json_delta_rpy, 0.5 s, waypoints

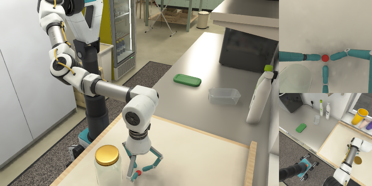R 684 -422 10, 0 0 -100, 96 -28 0, 26, tips 0 -20 168, 17 10 167, -17 10 168. Base. Camera 992 -834 698, -50 68 -54, 81 59 -1

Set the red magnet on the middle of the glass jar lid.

{"arm": {"position": {"x": -1.8, "y": 1.2, "z": -15.8}, "rotation": {"roll": 0.1, "pitch": 0.1, "yaw": 0.0}, "grip": 0.16, "thumb": {"thumb_x": 0.0, "thumb_y": -0.5, "thumb_z": 0.0}, "index": {"index_x": 0.8, "index_y": 0.5, "index_z": -0.1}, "middle": {"middle_x": -0.8, "middle_y": 0.5, "middle_z": -0.1}}}
